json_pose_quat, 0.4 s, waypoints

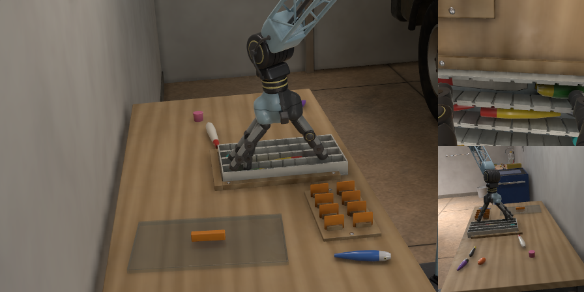R 543 -94 53, -8 3 -100, 91 -41 -8, 152, tips 0 -93 176, 30 124 157, 0 92 177, -30 123 158. Camera 1319 1208 723, -39 -84 -38, -89 45 -7
{"arm": {"position": [0.543, -0.094, 0.053], "rotation": [0.033, -0.840, -0.541, 0.024], "gripper": 0.152, "thumb": [0.000, -0.093, 0.176], "index": [0.030, 0.124, 0.157], "middle": [0.000, 0.092, 0.177], "ring": [-0.030, 0.123, 0.158]}}

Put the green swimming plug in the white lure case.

{"arm": {"position": [0.545, -0.094, 0.067], "rotation": [0.038, -0.841, -0.539, 0.023], "thumb": [0.000, -0.092, 0.176], "middle": [0.000, 0.089, 0.178], "ring": [-0.030, 0.125, 0.157]}}
